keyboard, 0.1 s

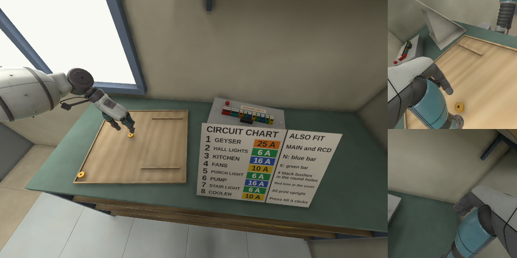R 564 215 245, 0 100 0, 54 0 84, 119, tips 21 -14 152, 30 130 154, 6 130 155. L -328 553 437, 1 100 -1, -97 1 25, 32, tips 21 -22 153, 22 -94 155, 9 -54 93. Base. Head 3 52. Camera 623, 0 79 62, 100 0 0

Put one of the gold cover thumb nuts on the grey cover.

L> d1 f3 w1 x1
